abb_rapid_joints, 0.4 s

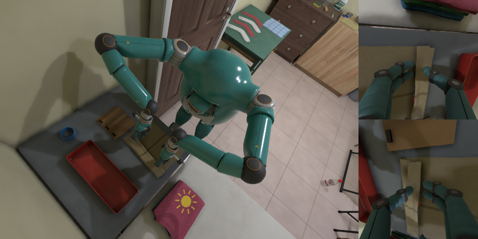R joints 113 65 -108 131 64 -64 -75, 427 -172 46, 30 -4 -95, -95 12 -30, 19, tips 0 -19 145, 12 17 146, -12 17 146. L joints 111 40 -97 111 -110 68 93, 464 8 47, 32 -4 -95, 94 -14 32, 19, tips 0 19 146, 12 -17 147, -12 -17 147. Torso joints 438. Base. Camera 692 68 924, -49 -13 -86, -56 81 20
T_ROB_R: MoveAbsJ [113.2,65.1,-108.1,131.1,64.0,-64.1,-75.1], vmax, fine, tool0;
T_ROB_R: g_MoveTo 18.6;
T_ROB_R: Set_thumb [0.0,-18.7,145.1];
T_ROB_R: Set_index [11.5,16.9,146.4];
T_ROB_R: Set_middle [-11.5,17.1,146.3];
T_ROB_L: MoveAbsJ [111.2,39.6,-96.5,111.3,-110.4,68.1,93.3], vmax, fine, tool0;
T_ROB_L: g_MoveTo 18.6;
T_ROB_L: Set_thumb [0.0,18.6,145.6];
T_ROB_L: Set_index [11.5,-17.2,147.0];
T_ROB_L: Set_middle [-11.5,-17.2,146.6];
Set_torso [437.9];
Set_base [0.0,0.0,0.0];

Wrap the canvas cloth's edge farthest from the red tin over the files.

T_ROB_R: MoveAbsJ [115.5,66.2,-107.6,133.1,80.0,-62.2,-81.1], vmax, fine, tool0;
T_ROB_R: g_MoveTo 35.6;
T_ROB_R: Set_thumb [0.0,-26.7,145.1];
T_ROB_R: Set_index [11.5,25.9,146.4];
T_ROB_R: Set_middle [-11.5,26.0,146.3];
T_ROB_L: MoveAbsJ [111.0,40.7,-93.6,113.2,-96.3,70.8,88.6], vmax, fine, tool0;
T_ROB_L: g_MoveTo 35.5;
T_ROB_L: Set_thumb [0.0,27.3,145.7];
T_ROB_L: Set_index [11.5,-26.2,147.0];
T_ROB_L: Set_middle [-11.5,-26.1,146.6];
